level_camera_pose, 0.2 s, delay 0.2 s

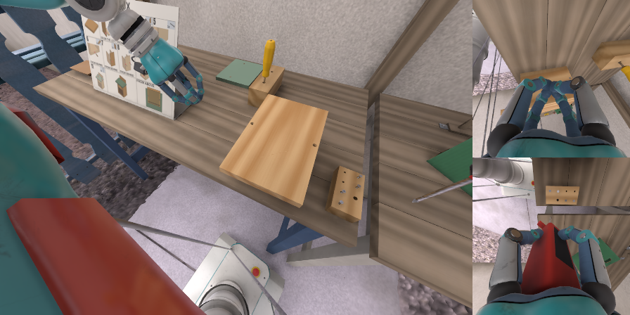R 291 112 91, -1 100 0, 95 1 30, 34, tips 0 -25 122, 22 0 122, 0 23 122, -25 0 122. L -95 230 333, 51 86 2, -27 14 95, 0, tips 0 5 116, 5 0 120, 0 -4 119, -6 0 119. Base. Head 35 55. Camera 1227, 0 82 57, 100 0 0
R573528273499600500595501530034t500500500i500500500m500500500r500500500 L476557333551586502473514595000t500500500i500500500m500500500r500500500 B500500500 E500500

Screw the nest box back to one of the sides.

R571529275499600500595501531019t500539470i453501450m500453450r550501449 Lt500513500i499500492m500501492r501500492
